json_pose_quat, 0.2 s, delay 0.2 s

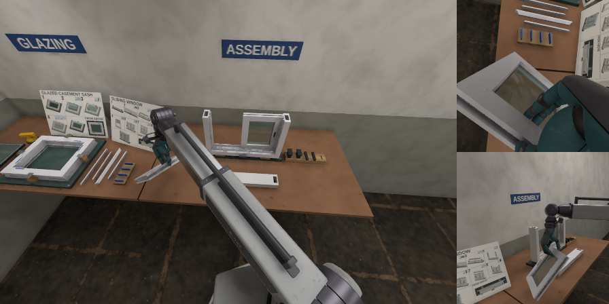R 512 499 241, -37 -31 -88, 44 77 -46, 28, tips 16 25 121, 24 69 123, 8 68 123, -8 29 64, -17 31 56. Base. Head 5 48. Camera 33 180 873, 67 6 -74, 9 -100 0
{"arm": {"position": [0.512, 0.499, 0.241], "rotation": [0.140, -0.268, -0.931, 0.205], "gripper": 0.028, "thumb": [0.016, 0.025, 0.121], "index": [0.024, 0.069, 0.123], "middle": [0.008, 0.068, 0.123], "ring": [-0.008, 0.029, 0.064], "little": [-0.017, 0.031, 0.056]}, "base": [0.000, 0.000, 0.000], "head": [0.085, 0.838]}

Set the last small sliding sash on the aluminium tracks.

{"arm": {"position": [0.523, 0.487, 0.234], "rotation": [0.067, -0.145, -0.970, 0.184], "gripper": 0.013, "thumb": [0.019, 0.057, 0.108], "index": [0.021, 0.044, 0.116], "middle": [0.006, 0.049, 0.115], "ring": [-0.008, 0.029, 0.062], "little": [-0.017, 0.031, 0.058]}}
